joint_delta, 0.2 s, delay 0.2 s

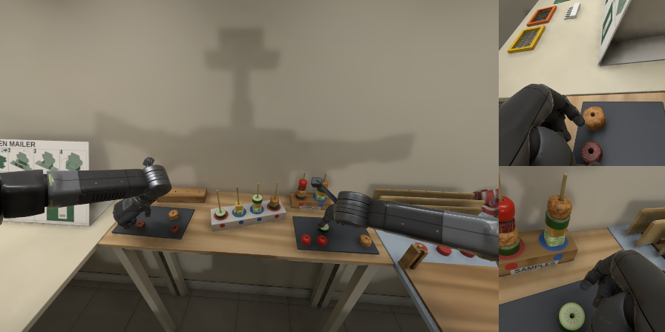R joints 91 40 -105 103 -136 71 -59, 561 -168 58, 21 27 -94, 78 -62 0, 38, tips 15 11 125, 15 82 126, 6 44 74, -10 40 66, -22 39 59. L joints 105 55 -124 94 68 -97 168, 470 466 58, 29 18 -94, 52 -86 0, 30, tips 15 -16 124, 15 -78 125, 6 -44 74, -10 -40 66, -22 -39 60. Torso joints 335. Base. Camera 89 15 548, 83 14 -54, 16 -99 0

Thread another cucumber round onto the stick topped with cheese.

R481496493493479491514494t500504500i500496500m500500500r500500500l501500499 L500501500502500499501501t500500500m499500499r500500500l500500500 B500500500
